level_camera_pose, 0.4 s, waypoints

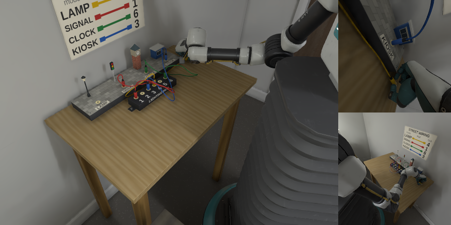R 83 630 1047, 34 85 41, -77 0 64, 6, tips 18 32 107, 18 62 108, 7 44 74, -10 41 66, -22 39 60. Base. Camera 633, -1 69 73, 100 1 0
R521658512534585541423500564006t500500500i500500500m500500500r500500500l500500500 B500500500

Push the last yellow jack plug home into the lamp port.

R521658512534585541423500564002t500504500i500495500r500500499l500500499
